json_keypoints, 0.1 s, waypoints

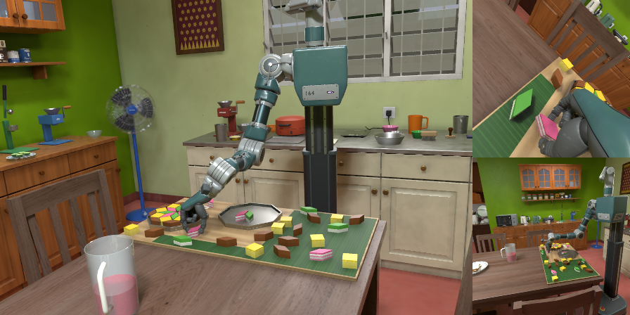R 516 -374 785, 0 0 -100, -3 -100 0, 18, tips 15 24 124, 15 70 125, 6 44 74, -9 40 65, -21 39 59. Base. Camera 1658 109 1302, -94 -27 -22, -26 96 -6
{"arm": {"points": [515.7, -373.8, 905.3, 516.6, -354.5, 785.3, 515.6, -392.8, 785.3], "thumb": [15.0, 23.5, 124.3], "index": [15.4, 69.7, 125.4], "middle": [6.4, 43.9, 74.5], "ring": [-9.5, 40.3, 65.5], "little": [-21.3, 39.5, 59.2]}, "base": [0.0, 0.0, 0.000]}

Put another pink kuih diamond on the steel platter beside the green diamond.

{"arm": {"points": [515.7, -373.8, 904.6, 516.5, -357.4, 784.6, 515.7, -390.0, 784.6], "thumb": [15.0, 27.5, 124.3], "index": [15.4, 64.7, 125.4], "middle": [6.3, 44.0, 73.2], "ring": [-9.6, 40.4, 64.3], "little": [-21.2, 39.5, 58.8]}, "base": [-0.3, 0.5, 0.000]}
